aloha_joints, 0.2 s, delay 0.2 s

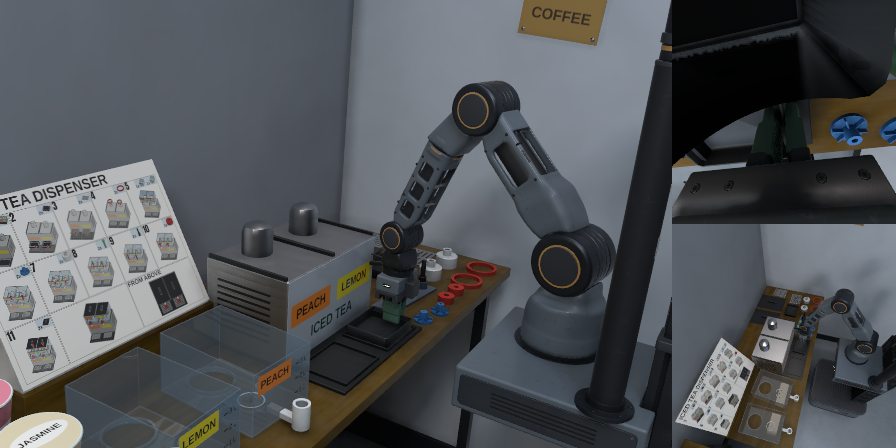R joints 10 36 121 1 22 -12, 432 -66 30, 1 1 -100, 1 -100 -1, 8. Torso joints 468. Base. Camera -197 1230 733, 49 -81 -33, -84 -54 6
[0.180, 0.627, 2.118, 0.021, 0.391, -0.208, 0.08, 0.468, 0.000, 0.000, 0.000]

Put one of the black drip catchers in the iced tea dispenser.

[0.179, 0.629, 2.114, 0.021, 0.391, -0.207, 0.24, 0.468, 0.000, 0.000, 0.000]
